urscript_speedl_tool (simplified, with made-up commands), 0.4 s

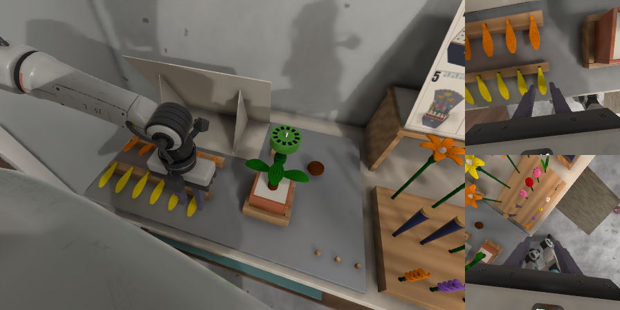R 390 228 14, 0 100 0, 20 0 -98, 63. L -103 502 263, 0 100 0, 95 0 -31, 38. Base. Head 28 50. Camera 1331, 0 77 64, 100 0 0

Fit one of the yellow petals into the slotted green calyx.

right: speedl(in_tool([0.000, 0.000, 0.000, 0.00, 0.00, 0.00]), a=5)
right: rq_move(129)
left: speedl(in_tool([0.000, -0.001, 0.034, 0.00, 0.00, 0.00]), a=5)
left: rq_move(255)
set_base([0.000, 0.000, 0.000])
set_head([0.00, 0.00])
